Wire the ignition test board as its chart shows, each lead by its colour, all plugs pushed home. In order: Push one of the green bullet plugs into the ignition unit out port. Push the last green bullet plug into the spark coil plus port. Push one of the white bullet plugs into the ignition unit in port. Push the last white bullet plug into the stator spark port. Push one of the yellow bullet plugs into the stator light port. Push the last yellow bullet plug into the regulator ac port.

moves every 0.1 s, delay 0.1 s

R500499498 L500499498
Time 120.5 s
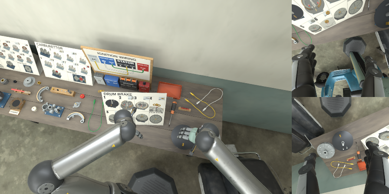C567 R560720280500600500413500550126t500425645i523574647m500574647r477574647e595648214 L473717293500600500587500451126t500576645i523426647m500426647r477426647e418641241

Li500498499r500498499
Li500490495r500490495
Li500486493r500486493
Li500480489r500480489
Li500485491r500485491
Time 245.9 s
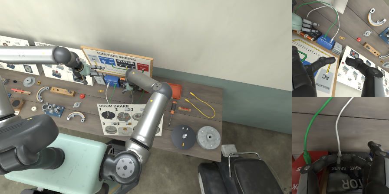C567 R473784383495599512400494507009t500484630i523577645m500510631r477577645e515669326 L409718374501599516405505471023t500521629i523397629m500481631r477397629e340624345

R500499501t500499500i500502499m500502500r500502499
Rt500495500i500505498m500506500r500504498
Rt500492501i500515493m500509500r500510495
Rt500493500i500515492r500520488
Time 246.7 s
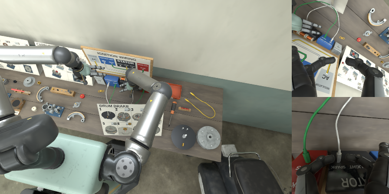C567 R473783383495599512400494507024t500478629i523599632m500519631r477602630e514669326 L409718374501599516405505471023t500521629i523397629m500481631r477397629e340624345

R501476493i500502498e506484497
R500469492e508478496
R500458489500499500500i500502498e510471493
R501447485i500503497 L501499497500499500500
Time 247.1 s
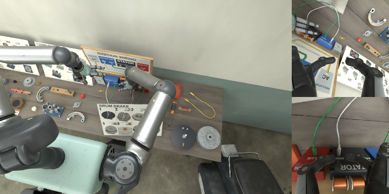C567 R473772381495599512400494507023t500478629i523600631m500520631r477602630e518662324 L409718374501599516405505471023t500521629i523397629m500481631r477397629e340624345

R504441482500498500500 L506498490500496500500
R508442480500496499500 L513498482500492500500e518490500
R512445477500493499500 L519497475500488501500e526484498
R515448473500490500500 L522496471500485501500e528488499
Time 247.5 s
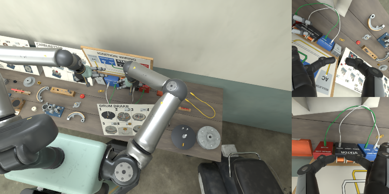C567 R475747373495599513400495502023t500478629i523600631m500520631r477602629e526646317 L413717369499599516407505463023t500521629i523397629m500481631r477397629e343622344

R520452466500484500500 L524496469500484500500e528494501
R524458461500477499500 L523496470500485500500e528495501
R527465457500472499500 L522496470499485500500e531488495
R529471455500469500500 L521497471500485500500e530487493
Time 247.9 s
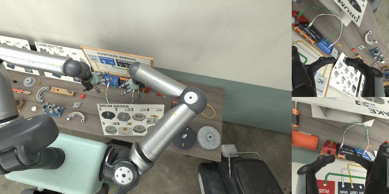C567 R485728358492599512403496474023t500478629i523600631m500520631r477602629e538634301 L423716356495599515419505442023t500521629i523397629m500481631r477397629e355618344

R528475456500469501500 L517497476500488500500e524493496
R525478460500472500500 L512498483500491500500
R518483471500478500500 L505498492
R511489481499485500500 L500499498
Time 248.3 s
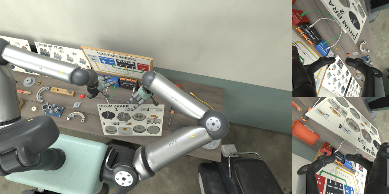C567 R496717340487599509423496436023t500478629i523600631m500520631r477602629e551632280 L430715347492599515429505429023t500521629i523397629m500481631r477397629e365614342

R504495491499493499500 L498500500
R500498497
hold
hold
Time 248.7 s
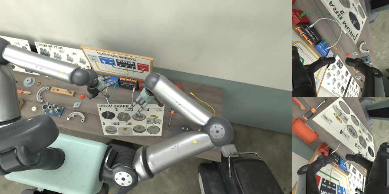C567 R498715337486599507429495429023t500478629i523600631m500520631r477602629e554632274 L430715348493599514429505429023t500521629i523397629m500481631r477397629e366614342

hold
hold
L498499499
L497500499
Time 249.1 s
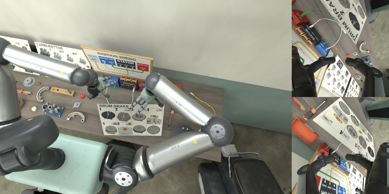C567 R499715337486599507429495430023t500478629i523600631m500520631r477602629e554632274 L430715347493599515429505430023t500521629i523397629m500481631r477397629e366614342

hold
R498499499
hold
hold
B501498500
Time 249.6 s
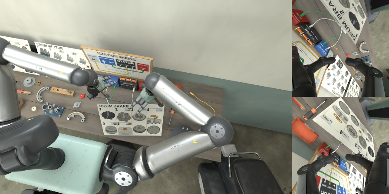C567 R498715337486599507429495430023t500478629i523600631m500520631r477602629e554632274 L430715347493599515429505430023t500521629i523397629m500481631r477397629e366614342

L498499499 B502492498
B505484497
B508475495
B511467493
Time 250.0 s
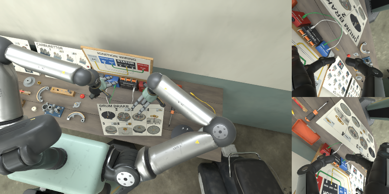C567 R502715337487599507429496430023t500478629i523600631m500520631r477602629e557632274 L434715347493599515429506430023t500521629i523397629m500481631r477397629e370614342

B513459491
B514454490
B516447488
B517444488
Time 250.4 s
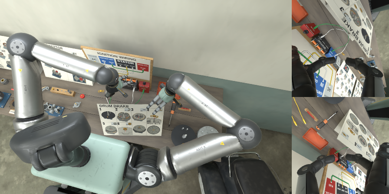C567 R526716336487599508427495432023t500478629i523600631m500520631r477602629e576632272 L457715349493599515427505432023t500521629i523397629m500481631r477397629e390614345

B519441488
B519439487
B520436486
B520436486
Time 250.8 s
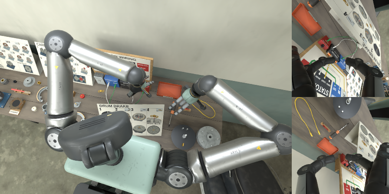C567 R557715334487599508424495435023t500478629i523600631m500520631r477602629e603632268 L489715349494599515424505435023t500521629i523397629m500481631r477397629e421614348

B519438487
B518440487
B517445488
B516450489
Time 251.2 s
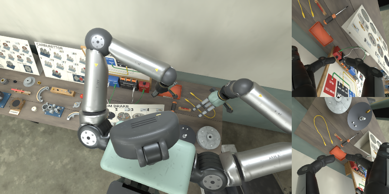C567 R589716330487599509422495438023t500478629i523600631m500520631r477602629e633632263 L522715348494599515422505438023t500521629i523397629m500481631r477397629e454614350

B514454490
B512461491
B510467493
B508476495
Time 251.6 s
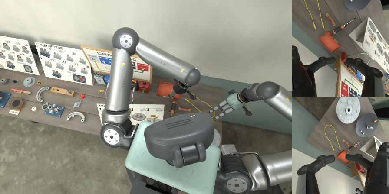C567 R611716327487599509420495440023t500478629i523600631m500520631r477602629e655632258 L544715347495599515420505440023t500521629i523397629m500481631r477397629e478614351

B505485497
B503493498
hold
hold
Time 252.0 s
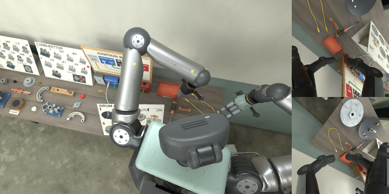C567 R618716326487599509419495441023t500478629i523600631m500520631r477602629e663632256 L551715347495599515419505441023t500521629i523397629m500481631r477397629e486614351

hold
hold
hold
hold
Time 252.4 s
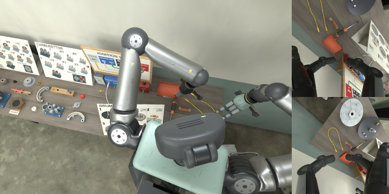C567 R617715326488599509419495441023t500478629i523600631m500520631r477602629e663632256 L551715347495599515419505441023t500521629i523397629m500481631r477397629e487614351

hold
hold
R500506507500499500500 L503509503
R504515517500497500500 L511520507
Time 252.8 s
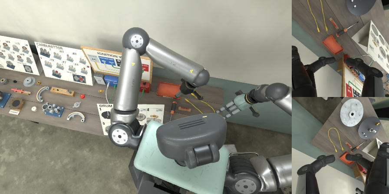C567 R618716326487599509419495441023t500478629i523600631m500520631r477602629e663632256 L551716347495599516419505441023t500521629i523397629m500481631r477397629e487614351

R508525528500495500500 L520533512
R510532537500494500500 L526542516500501500500
R510535540500493500500 L527546517e535530506
R509536540501493500500 L526546516e534531503
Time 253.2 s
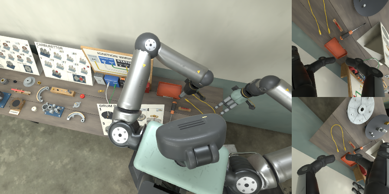C567 R622728340486599507424494435023t500478629i523600631m500520631r477602629e661635267 L561732352495599515419504442023t500521629i523397629m500481631r477397629e498623354

R509535538501493499500e486513539 L525545515e533534501
R509534539501493499500 L525546515500501500500e532537500
R510534540501493500500e484526539 L524546515e528546502
R510535540501493500500e482531538 L522550514e524551502
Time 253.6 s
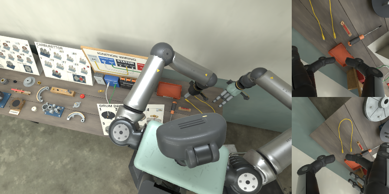C567 R627744358486599506432495427023t500478629i523600631m500520631r477602629e655641284 L573752359494599514418503442023t500521629i523397629m500481631r477397629e513637355

R509532537501494500500 L518553512e519553500
R507527531501495500500 L513553509e515554498
R505520523501496499500 L507551505e511554497
R502512514501498499500 L502544502
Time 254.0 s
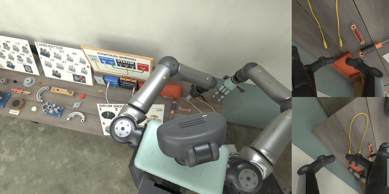C567 R631758373485599504439494421023t500478629i523600631m500520631r477602629e646653299 L582775364494599514418503443023t500521629i523397629m500481631r477397629e522660355

R500505507 L499533500
L499522499
L499511499e502514498
Le499509500
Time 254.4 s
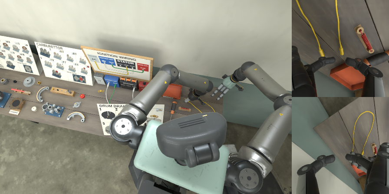C567 R632760376485599505440495420023t500478629i523600631m500520631r477602629e643655303 L582788364495599514418504443023t500521629i523397629m500481631r477397629e524674353

hold
hold
hold
hold
hold
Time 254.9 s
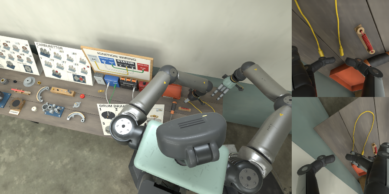C567 R632760376485599505440495420023t500478629i523600631m500520631r477602629e643655303 L582789364495599515418504443023t500521629i523397629m500481631r477397629e523675353

hold
L498504500
L498510501
L498517500500499500500
L498520500500498500500e501525494
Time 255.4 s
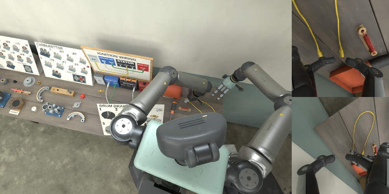C567 R632760376485599505440495420023t500478629i523600631m500520631r477602629e643655303 L582791364495599514418504443023t500521629i523397629m500481631r477397629e524677352

L498520500e499528494
L498518500501499500500e500525493
L498514500e501519493
L498510499e502513494
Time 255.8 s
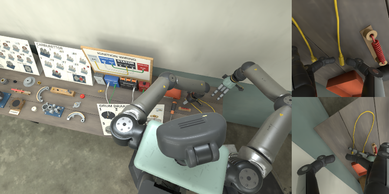C567 R632760376485599505440495420023t500478629i523600631m500520631r477602629e643655303 L582800365494599515420504441023t500521629i523397629m500481631r477397629e524687350

L499505500
hold
R499500500500499500500
Lt500501502
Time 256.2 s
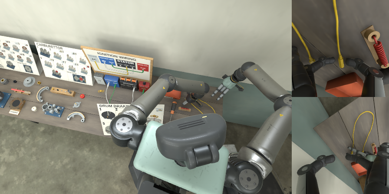C567 R632760376485599505440495420023t500478629i523600631m500520631r477602629e643655303 L582801365494599515419504441022t500521628i523397629m500481630r477397629e524690349

hold
Lm500499501
hold
Lt500501503
L499504499t500500502m500501501
L500503498500499499500t500496502m500504501
L501503497t500496501
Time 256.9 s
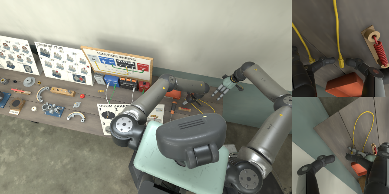C567 R632760376485599505440495420023t500478629i523600631m500520631r477602629e643655303 L582801365494599515420504441022t500521628i523397629m500481630r477397629e524690349

Lm500505500
L500503497t500497501m500505500
hold
Lm500504501
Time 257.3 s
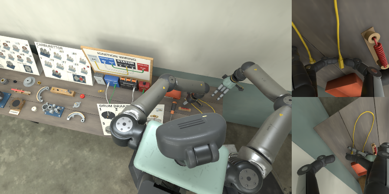C567 R632760376485599505440495420023t500478629i523600631m500520631r477602629e643655303 L583801365494599515420504440013t500517627i523397629m500486630r477397629e524690349

Lt500502501m500500501
Lt500499499i500503502m500505497r500503502
Lt500495498i500506505m500510494r500506505
Lt500492497i500506505m500514492r500506505
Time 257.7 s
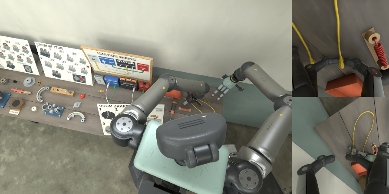C567 R632760376485599505440495420023t500478629i523600631m500520631r477602629e643655303 L583801364495599515420504440009t500516627i523399630m500489629r477399630e524690349

Li500506505m500512493r500506505
L499501498t500491497i500506505m500512494r500506505
L499500498i500506505r500507505
L499499498i500506505m500513493r500507504
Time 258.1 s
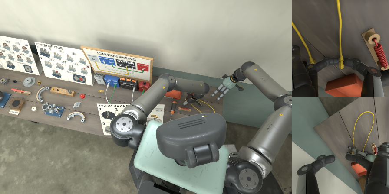C567 R632760376485599505440495420023t500478629i523600631m500520631r477602629e643655303 L583801364495599515420505440007t500515627i523400632m500491629r477406636e524690349

Lt500491496i500506505m500514492r500507504
Li500506505r500507504
hold
Li500507505r500507504
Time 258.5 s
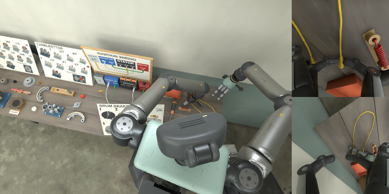C567 R632760376485599505440495420023t500478629i523600631m500520631r477602629e643655303 L583801364496599515420506440007t500514627i523403634m500490629r477412640e523690350

R499499499 Li500509506r500507504
hold
L496496498i500507505r500507504
L495486498
L495473499i500507504r500505503
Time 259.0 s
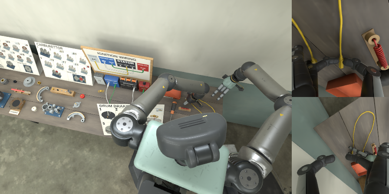C567 R632760376485599505440495420023t500478629i523600631m500520631r477602629e643655303 L583800364496599515420506440007t500514627i523406636m500490629r477416642e523689350

L495461500t500494497i500507504m500511494r500503501
L493456497t500496498i500506504m500509496
L489455494t500494498i500507504m500510495e488472513
L484458489t500493497i500504502m500512494r500501500e487468512
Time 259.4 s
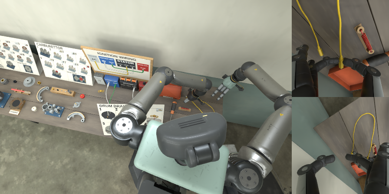C567 R632760376485599505440495420023t500478629i523600631m500520631r477602629e643655303 L581786364495599515420505440007t500515628i523415642m500490630r477422645e518680355

L479463483499501500500t500492496i500501500m500514492e484468512
R495501499e497502503 L474470478500502500500t500491495i500501500m500515491e483469510
R486507499e495507505 L469476474e483470509
R477512500 L467479473500501501500i500503501e482476507
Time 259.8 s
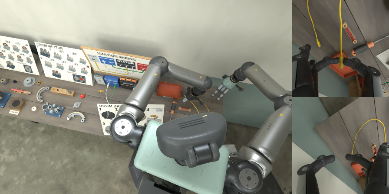C567 R632760376485599505440495420023t500478629i523600631m500520631r477602629e643655303 L574771359496599515419506441007t500515628i523419644m500490630r477423645e510666361

R468518499 L468482473499502501500i500503501e484479505
R463521500 L472485476e489478502
R461523500 L478488481e492483501
R462524500 L486493487t500492495m500513492
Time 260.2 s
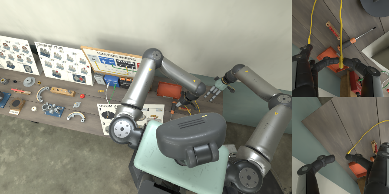C567 R619768376485599505440495420023t500478629i523600631m500520631r477602629e640660306 L559762347496599515418505443006t500514628i523422645m500490630r477423645e504655363

R464524501 L494497494500501500500t500493496m500512493
R465525501 Lt500496498i500501500m500507497r500501501
R467526501 L499499500m500506497
R473525501
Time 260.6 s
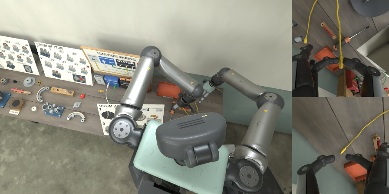C567 R603779377485599505440495420023t500478629i523600631m500520631r477602629e633668312 L555760344496599515417505444007t500515628i523423645m500490630r477423645e502653363

R481520502 Lt500496498i500499500r500499500
R488512501
R494505499
hold
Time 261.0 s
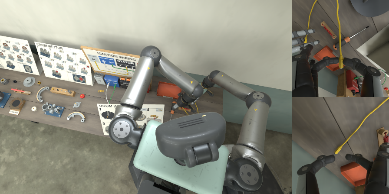C567 R594788378485599505440495420023t500478629i523600631m500520631r477602629e626675315 L555760344496599515417505444007t500515628i523423645m500490631r477422645e502653363

R500499499
hold
hold
hold
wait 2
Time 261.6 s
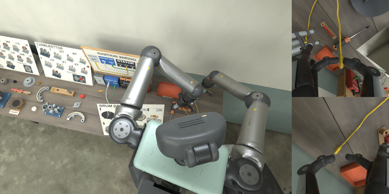C567 R594789378485599505440495420023t500478629i523600631m500520631r477602629e626675315 L555760344496599515417505444007t500515628i523422645m500490631r477422645e502653363

R501499498 L500500499
hold
R500499499 L500499499
hold
hold
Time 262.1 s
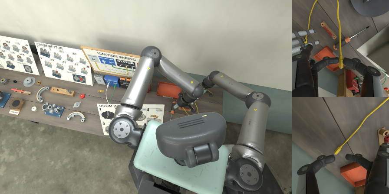C567 R595789378485599505440495420023t500478629i523600631m500520631r477602629e627675315 L556760344496599515417505444007t500515628i523422645m500490631r477422645e502653363

R499502500500504500500t500497501m500503500
R499504502500508500500t500494501m500506500
R499507503500512500500t500494500m500506500
R499509504500515500500
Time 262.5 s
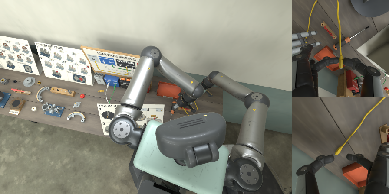C567 R595790379486599506434495425030t500475629i523600631m500523631r477602629e626676315 L556760344496599515417505444007t500515628i523422645m500490631r477422645e502653363

R498512504500516500500
R499513505501516500500
R498515504501514500500
R499517502500511500500
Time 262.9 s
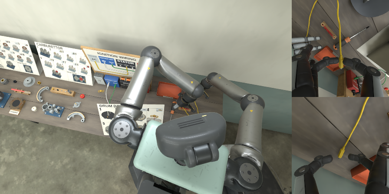C567 R594796381487599510418495443036t500472629i523600631m500526631r477602629e625682315 L556760344496599515417505444007t500515628i523422645m500490631r477422645e502653363

R499515500
R500511500500502500500
R500505500
Rt500499502
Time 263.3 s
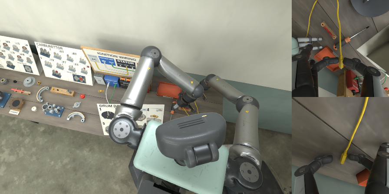C567 R594801382488599510414495449035t500473627i523600631m500526631r477602629e622687315 L556760344496599515417505444007t500515628i523422645m500490631r477422645e502653363

hold
Rt500498503
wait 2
Rt500502502i500502498m500497500
Rt500504502m500495500
hold
